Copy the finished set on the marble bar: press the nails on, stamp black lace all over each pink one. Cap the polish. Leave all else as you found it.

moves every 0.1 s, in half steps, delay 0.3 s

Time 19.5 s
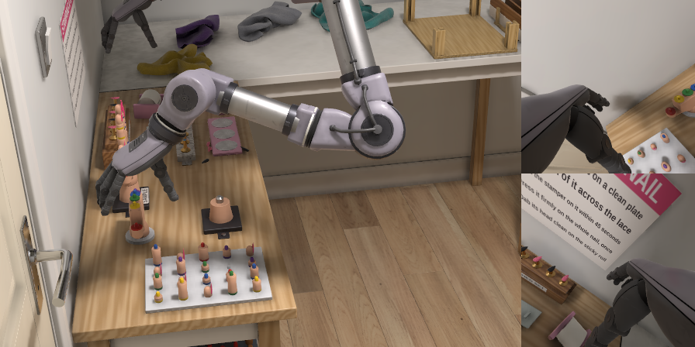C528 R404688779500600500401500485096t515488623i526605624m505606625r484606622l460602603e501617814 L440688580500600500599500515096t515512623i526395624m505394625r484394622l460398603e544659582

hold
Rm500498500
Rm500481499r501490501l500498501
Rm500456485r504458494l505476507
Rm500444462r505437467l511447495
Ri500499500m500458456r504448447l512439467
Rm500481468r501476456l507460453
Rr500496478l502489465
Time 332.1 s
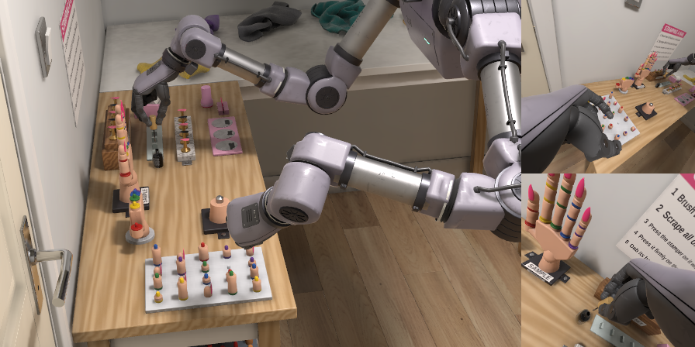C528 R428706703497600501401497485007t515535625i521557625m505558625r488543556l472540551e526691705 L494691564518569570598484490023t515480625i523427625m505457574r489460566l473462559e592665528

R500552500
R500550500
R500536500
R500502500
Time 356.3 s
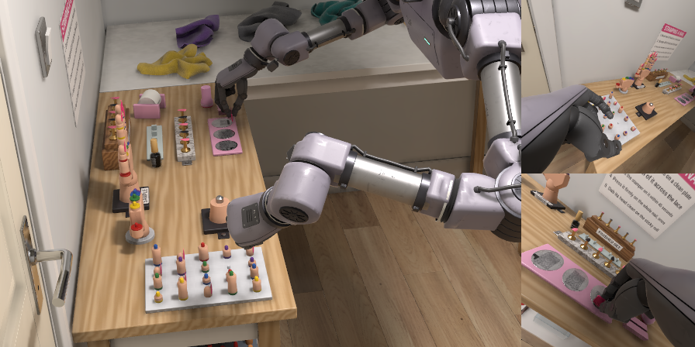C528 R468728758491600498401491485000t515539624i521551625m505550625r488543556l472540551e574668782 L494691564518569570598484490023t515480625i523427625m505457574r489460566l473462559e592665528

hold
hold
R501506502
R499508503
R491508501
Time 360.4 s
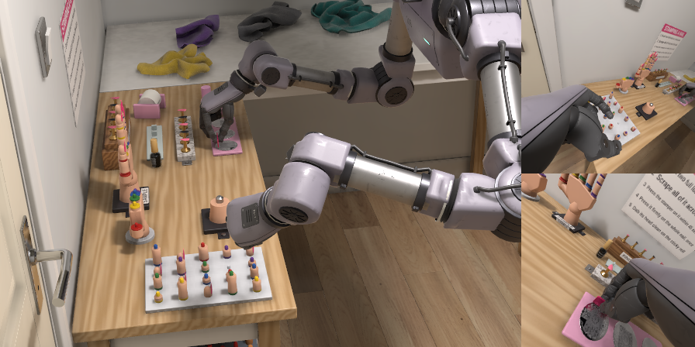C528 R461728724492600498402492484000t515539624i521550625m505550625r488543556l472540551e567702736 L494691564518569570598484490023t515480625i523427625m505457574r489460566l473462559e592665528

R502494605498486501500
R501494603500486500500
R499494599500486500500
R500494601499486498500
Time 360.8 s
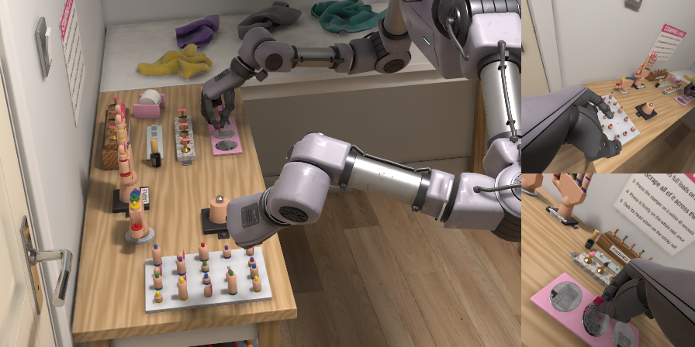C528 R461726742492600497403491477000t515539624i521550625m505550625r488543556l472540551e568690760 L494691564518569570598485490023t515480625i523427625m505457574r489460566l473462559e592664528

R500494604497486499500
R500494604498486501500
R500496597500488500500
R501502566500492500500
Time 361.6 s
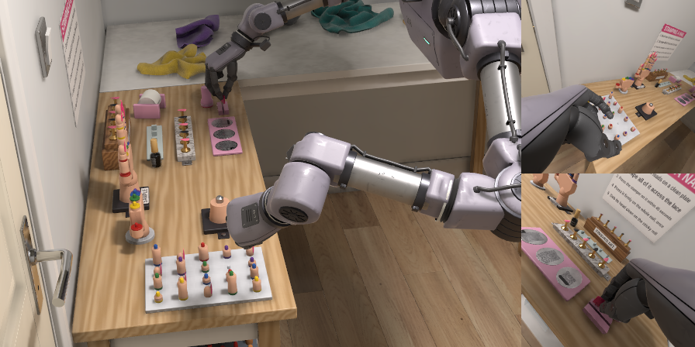C528 R460724781492600495409491460000t515539624i521550625m505550625r488543556l472540551e562651791 L494691564518569570598485490023t515480625i523427625m505457574r489460566l473462559e592664528

R500500500
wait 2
R504502486502506499500
R510502469502512499500
R519504441502518499500
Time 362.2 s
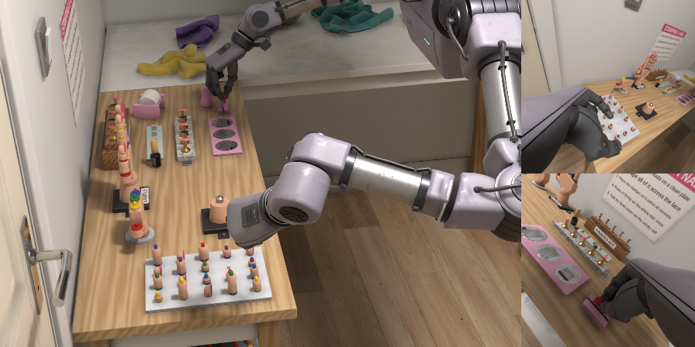C528 R461725782492600494409491459000t515539624i521550625m505550625r488543556l472540551e562651791 L494691564518569570598484490023t515480625i523427625m505457574r489460566l473462559e592665528

R523506420500524500500
R525506407500528500500
R523506415501530502500
R514508444502522503500
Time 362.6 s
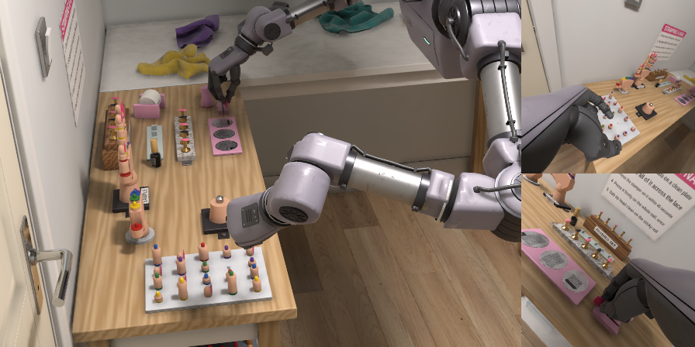C528 R463726774493600497406492468000t515539624i521550625m505550625r488543556l472540551e565651791 L494691564518569570598484490023t515480625i523427625m505457574r489460566l473462559e592665528

R506514471501510502500
R502514492
R500512500
hold
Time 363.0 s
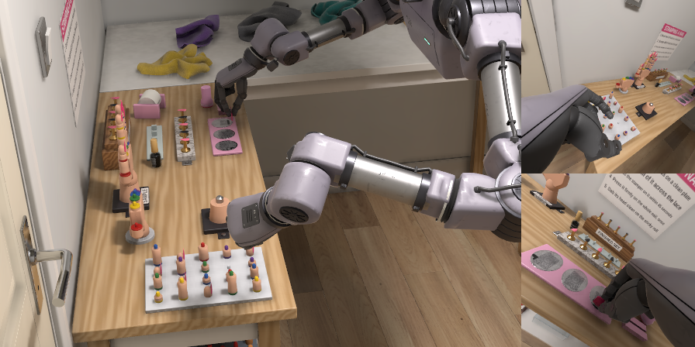C528 R467727759491600498402491485000t515539624i521550625m505550625r488543556l472540551e574667784 L494691564518569570598484490023t515480625i523427625m505457574r489460566l473462559e592665528

hold
hold
hold
hold
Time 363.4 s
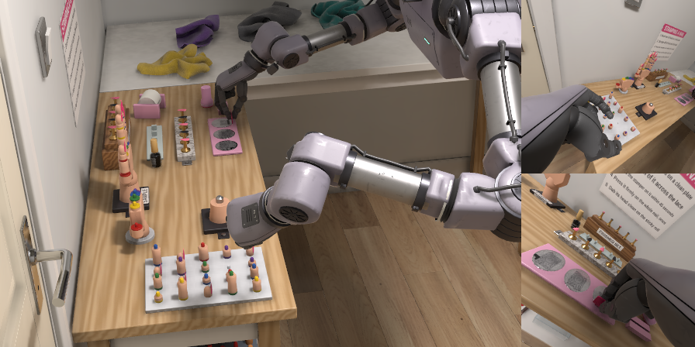C528 R467729758491600499402491485000t515539624i521550625m505550624r488543556l472540551e575671781 L494691564518569570598484490023t515480625i523427625m505457574r489460566l473462559e592665528

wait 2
R491508501
R481508499
R473506497t505528487m500489493
R470506496
R469506495
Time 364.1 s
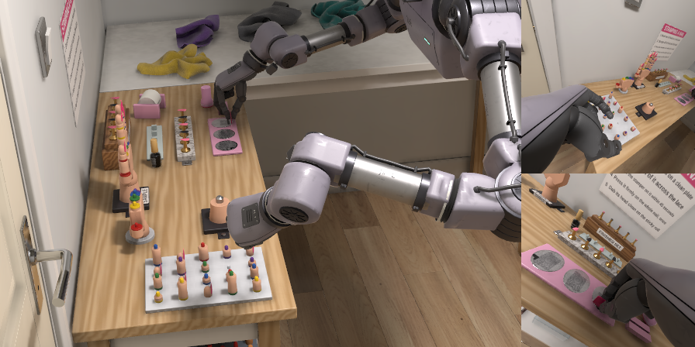C528 R466729758491600498402491485000t515539624i521550625m505550625r488543556l472540551e574672780 L494691564518569570598484490023t515480625i523427625m505457574r489460566l473462559e592665528

R469506495
R470506496
R476504498
R486498499
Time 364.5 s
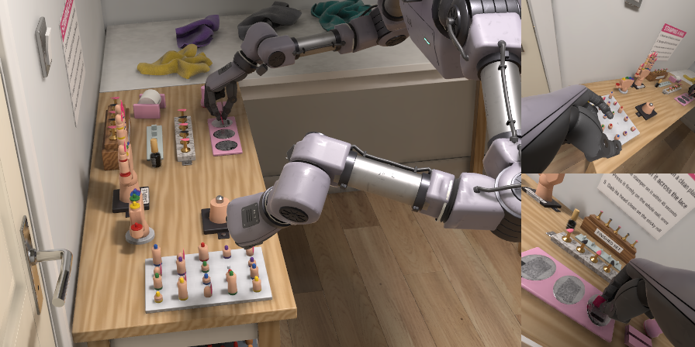C528 R460729757491600499402491485000t515539624i521550625m505551625r488543556l472540551e570678775 L494691564518569570598484490023t515480625i523427625m505457574r489460566l473462559e592665528

R496490498
R508490486
R516496472
R523502455
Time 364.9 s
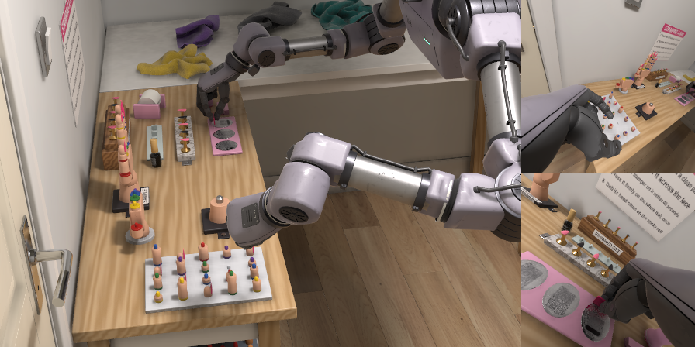C528 R456728756492600498402491485000t515539624i521550625m505550625r488543556l472540551e565682771 L494691564518569570598484490023t515480625i523427625m505457574r489460566l473462559e592665528

R526502446
R529502442
R528502445
R529502442
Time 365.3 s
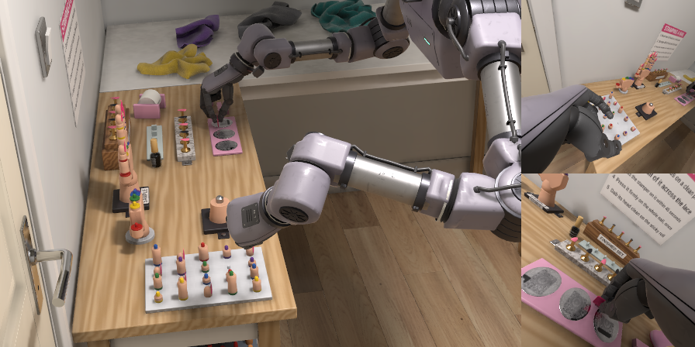C528 R460727749491600499402491485000t515539624i521550625m505550625r488543556l472540551e568684769 L494691564518569570598484490023t515480625i523427625m505457574r489460566l473462559e592665528

R529502442
R529502442
R528502445
R523502452
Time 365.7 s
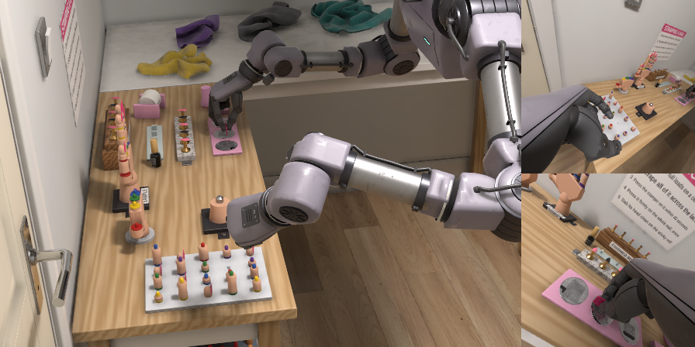C528 R466728737491600499402491485000t515539624i521550625m505550625r488543556l472540551e573691759 L494691564518569570598484490023t515480625i523427625m505457574r489460566l473462559e592665528

R517504465
R510506481
R501508495
R490508499
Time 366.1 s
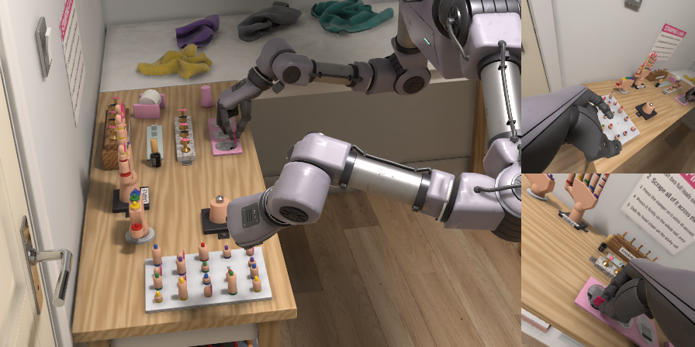C528 R472728727491600499402491485000t515539624i521550625m505550625r488543556l472540551e578698745 L494691564518569570598484490023t515480625i523427625m505457574r489460566l473462559e592665528

R480506498
R473506497
R467506496t505527488i498481489m500488493
R467506496
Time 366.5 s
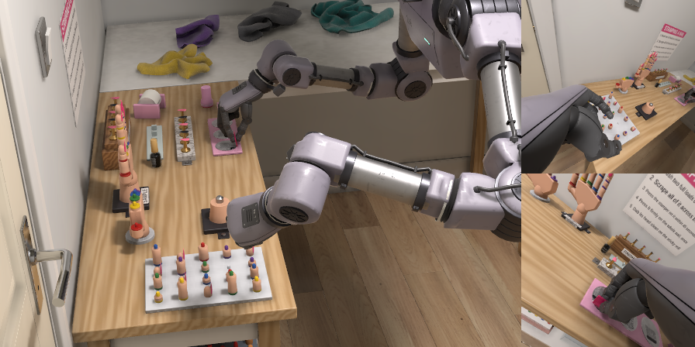C528 R471729725491600499402491485000t515539624i521550625m505550624r488543556l472540551e578700741 L494691564518569570598484490023t515480625i523427625m505457574r489460566l473462559e592664528

R467506496
R470506496
R476504498
R483494507
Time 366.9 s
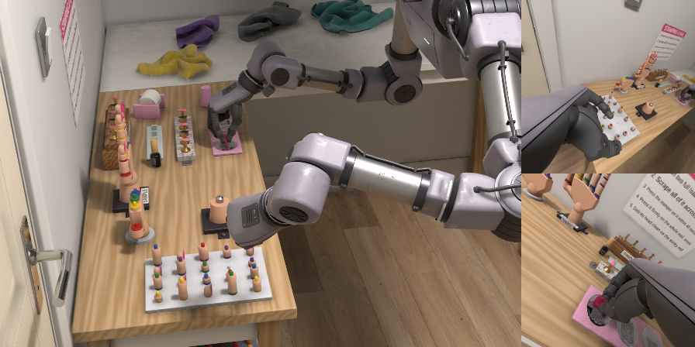C528 R465729724491600499402491485000t515539624i521550624m505550624r488543556l472540551e572702737 L494691564518569570598484490023t515480625i523427625m505457574r489460566l473462559e592665528

R492486523500498500500
R498486557500492500500
R501490587498488501500
R501492603498488501500
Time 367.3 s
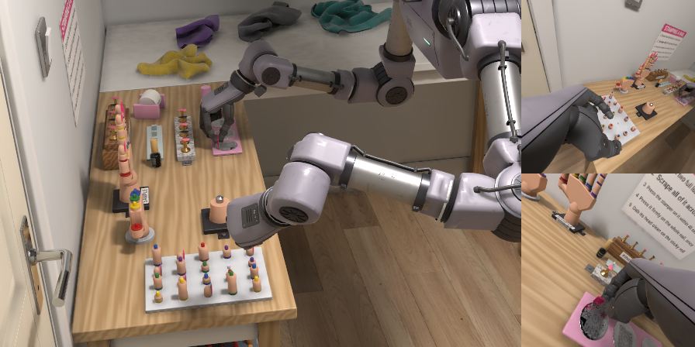C528 R461728724492600498402491485000t515539624i521550624m505550624r488543556l472540551e567702736 L494691564518569570598484490023t515480625i523427625m505457574r489460566l473462559e592665528

R501494603498488501500
R499494599500486500500
R500494601499486498500
R500494604497486499500
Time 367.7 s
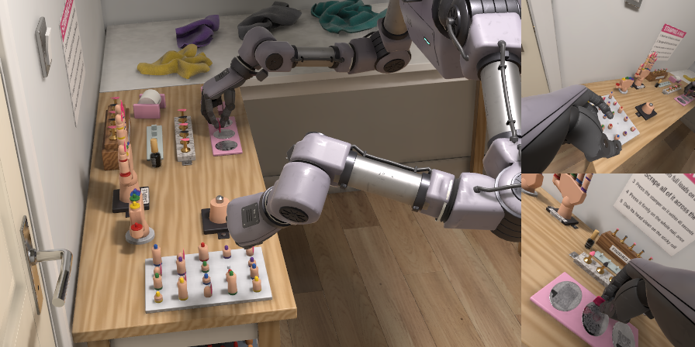C528 R461726742492600497403491477000t515539624i521550624m505550624r488543556l472540551e568690761 L494691564518569570598485490023t515480625i523427625m505457574r489460566l473462559e592664528

R500494601498486501500
R501494598500486500500
R501496594500488500500
R500500572500492500500
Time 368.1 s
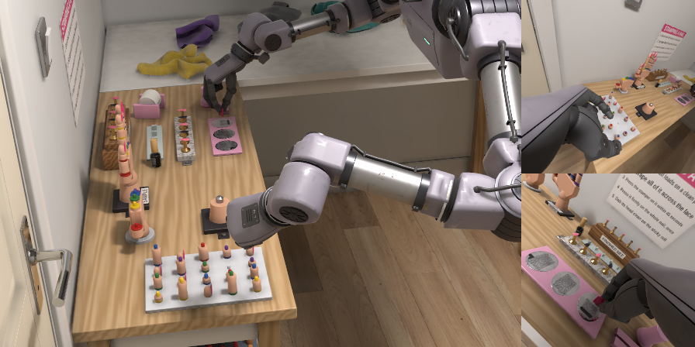C528 R461725764492600496406491467000t515539624i521550624m505550624r488543556l472540551e567666784 L494691564518569570598485490023t515480625i523427625m505457574r489460566l473462559e592664528

R501506541500494500500
R501508513
hold
hold
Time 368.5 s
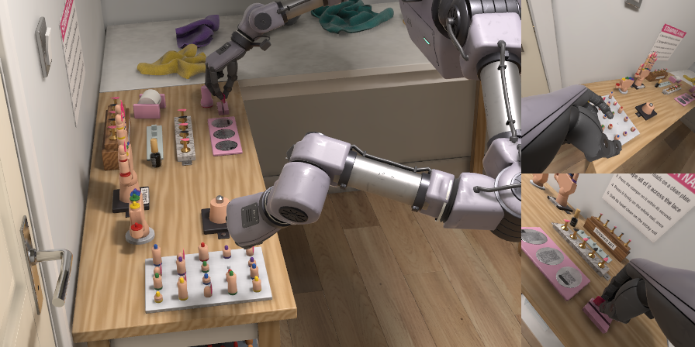C528 R460724781492600495409491460000t515539624i521550624m505550624r488543556l472540551e562650791 L494691564518569570598485490023t515480625i523427625m505457574r489460566l473462559e592664528

R500500500
hold
hold
R499502498504508500500
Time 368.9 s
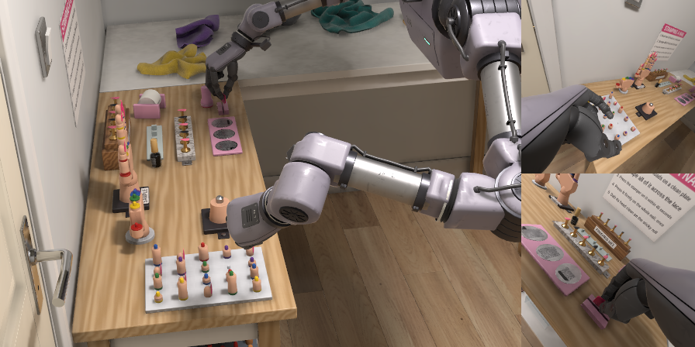C528 R461725782493600495409491459000t515539624i521550624m505550624r488543556l472540551e562651791 L494691564518569570598484490023t515480625i523427625m505457574r489460566l473462559e592665528

R500504496511518498500
R499506491517526497500
R497506490518526499500
R494506494514520501500
R496508498507512500500
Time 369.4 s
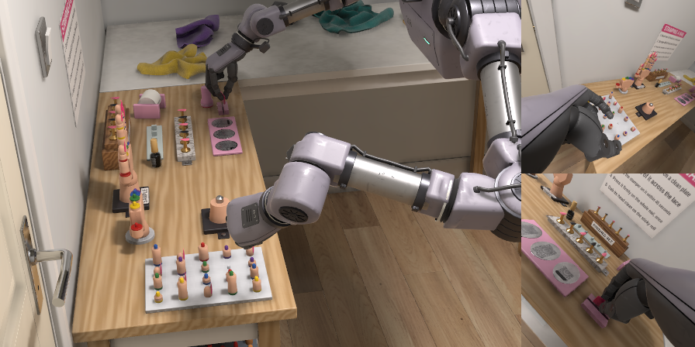C528 R461726782493600501406494466000t515539624i521550624m505550624r488543556l472540551e563653791 L494691564518569570598484490023t515480625i523427625m505457574r489460566l473462559e592665528

R498512501499506498500
R500512504490502499500
R500510507486500499500
R500508507485500497500
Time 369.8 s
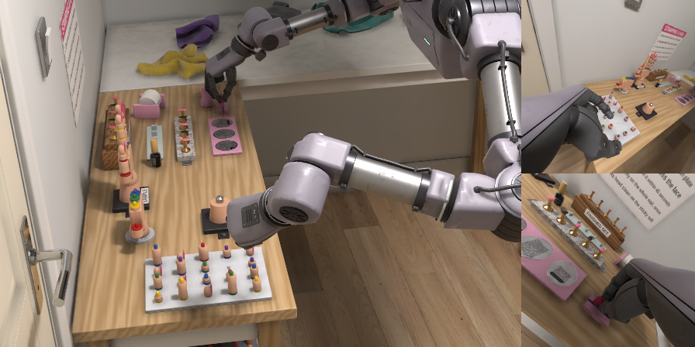C528 R460727781494599509402497478000t515539624i521550624m505550624r488543556l472540551e566662786 L494691564518569570598484490023t515480625i523427625m505457574r489460566l473462559e592665528

R498506504487502498500
R498502501
R500500500500500500500
hold
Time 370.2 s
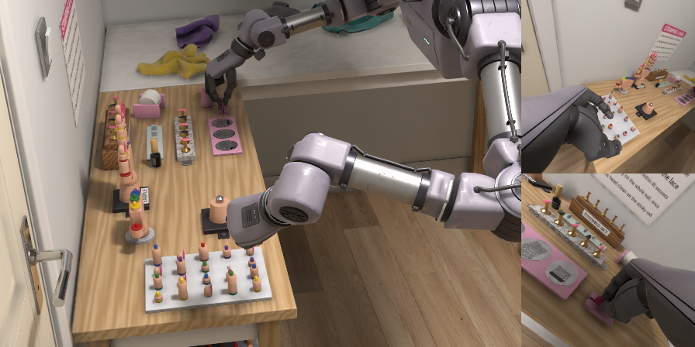C528 R460729782496600500402496479000t515539624i521550624m505550624r488543556l472540551e564662786 L494691564518569570598484490023t515480625i523427625m505457574r489460566l473462559e592665528

hold
Rt503521491i499486493m500492495
Rt501507498i500495498m500497499
Rt500499500i500501500m500501500
hold
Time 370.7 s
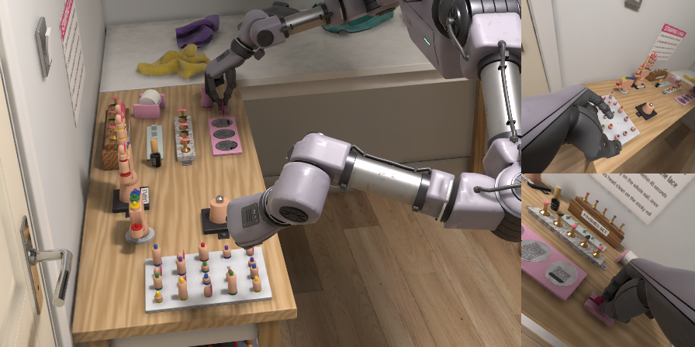C528 R460729782496600499402496480000t515539624i521550624m505550624r488543556l472540551e564662786 L494691564518569570598484490023t515480625i523427625m505457574r489460566l473462559e592665528

Ri500501500m500501500
Rt500500499m500501500
Rt500498500i500503500m500503500
Rt500494500i501509500m500509500r500499503l500499502
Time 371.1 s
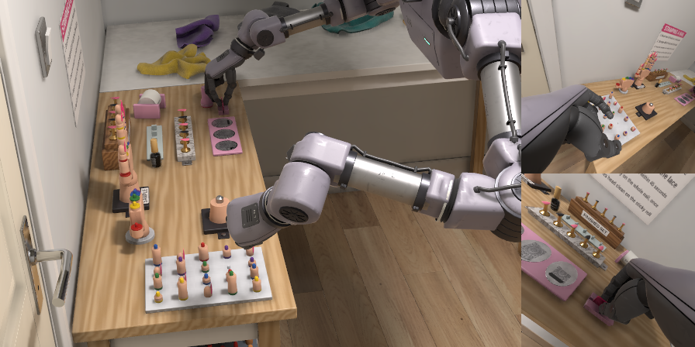C528 R460729782496600499402496480000t515536625i521552625m505551625r488543556l472540551e564662786 L494691564518569570598484490023t515480625i523427625m505457574r489460566l473462559e592665528

Rt500494500r500498506l500499504
Rt500497500r500497507l500499504
Rm500503501r500498506l500499505
Rt500501500i500501501r500499504l500499504
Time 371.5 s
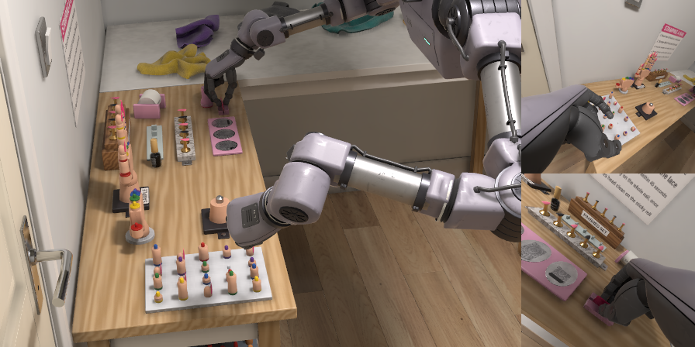C528 R460729782496600499402496480006t515534624i521555625m505555625r488543556l472540552e564662786 L494691564518569570598484490023t515480625i523427625m505457574r489460566l473462559e592665528

R500498500t500501500l500499503
R500486500r500500502l500499502
R500472500t500499500i500501500m500502500r500500501
R494454506500502500500t500495500i500505500m500505500
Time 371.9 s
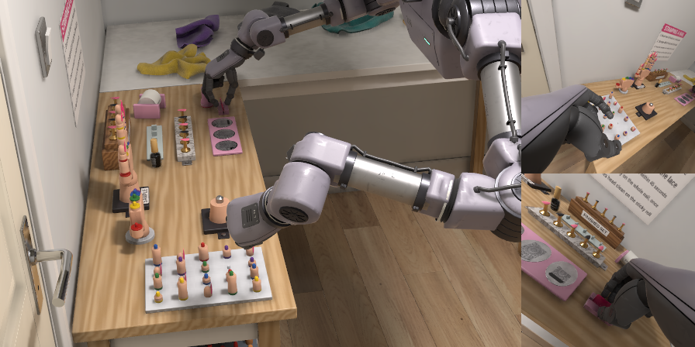C528 R460729782496600499402496480015t515531624i522561625m505561625r489540564l473538557e564662786 L494691564518569570598484490023t515480625i523427625m505457574r489460566l473462559e592665528

R485444513500504500500t500492500i501508500m500508500
R466446529502506499500t500490500i501511500m500510500
R453456539501506497500t500489500i501511500m500511500
R457474534499506498500t500491500i501508500m500509500
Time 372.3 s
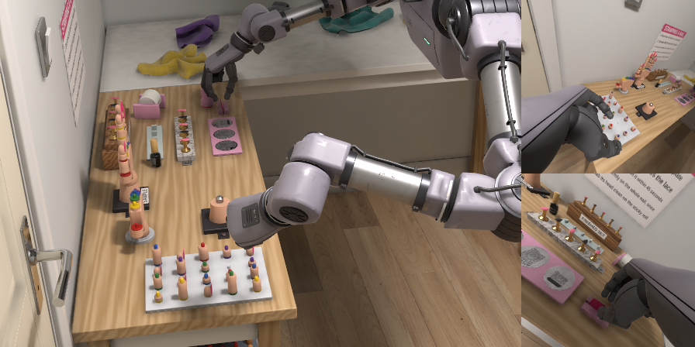C528 R459724782496600499402496480018t515530624i522563626m505563626r489540566l473538559e564655790 L494691564518569570598484490023t515480625i523427625m505457574r489460566l473462559e592665528

R469492522500504500500
R485502513
hold
hold
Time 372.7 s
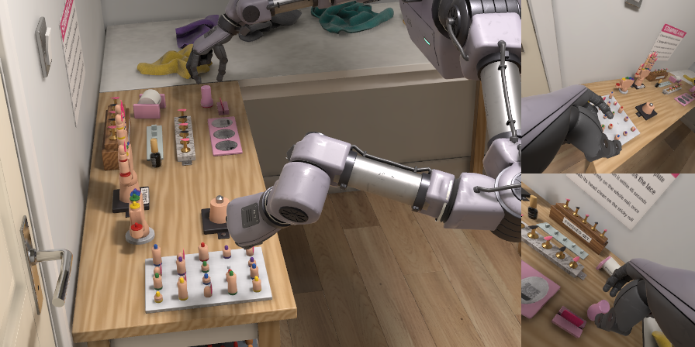C528 R451715789497600499401497484043t515518625i523576626m505576626r489540566l473538559e557656788 L494691564518569570598485490023t515480625i523427625m505457574r489460566l473462559e592665528

hold
R498520501t500504500i500498500m500498500
R498540504t500505500i500495500m500494500
R498552501t501509499i500496499m500496499r500500499
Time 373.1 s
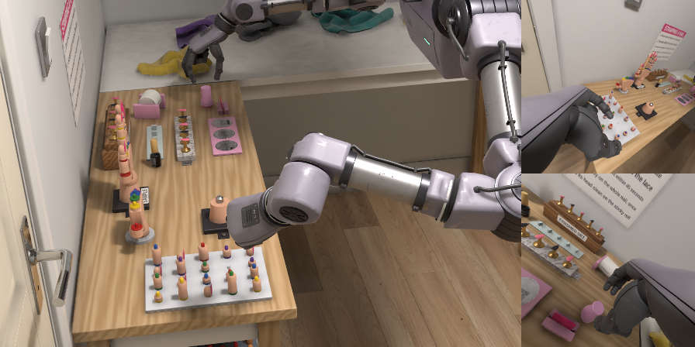C528 R449715790497600499401497485047t515516624i523577626m505578626r489540566l473538559e555659786 L494691564518569570598484490023t515480625i523427625m505457574r489460566l473462559e592665528

R500546500t500501500i500498500m500499500r500500501
R500528500t500502500i500498500m500498500r500500501
Rt500509498i500494499m500494498r500500499l500500498
Rt500499500i500499500m500499500r500500499l500500501
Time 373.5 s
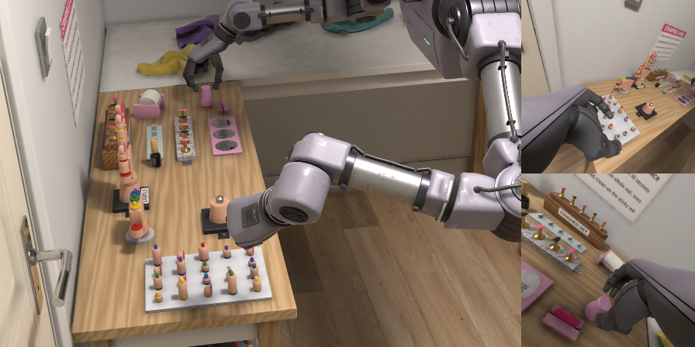C528 R449723791497600499401497485036t515522624i523573625m505574625r489540566l473538559e554665782 L494691564518569570598484490023t515480625i523427625m505457574r489460566l473462559e592665528

Rt500499500i500499500m500499500l500500501
Rt500500501i500497501m500498501r500500501l500500501
Rm500496500
Rt500504500i500495500m500495500
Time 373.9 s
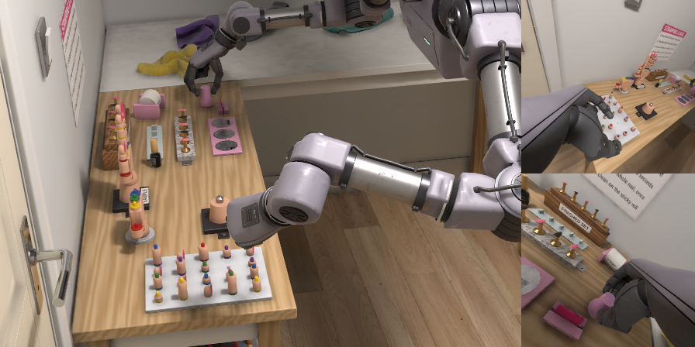C528 R449725791497600500401497485031t515525624i523570625m505571625r489540565l473537559e553668780 L494691564518569570598484490023t515480625i523427625m505457574r489460566l473462559e592665528

Rt500504500i499494500m500495500
Rt500504500i499494500m500496500
Rt500501500i500496500m500495500
Rt500499500i500500499m500495500
